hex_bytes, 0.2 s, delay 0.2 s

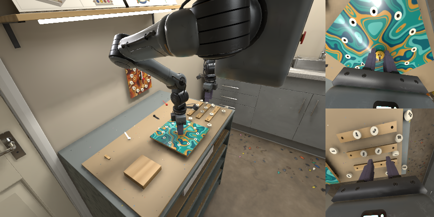R 271 529 959, 0 100 0, 60 0 80, 36. L 57 574 695, 0 100 0, 7 0 -100, 24. Base. Camera 633, -4 52 85, 100 7 0

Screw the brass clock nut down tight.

8008008008008008009DE8008008008008028D0FFF800800800
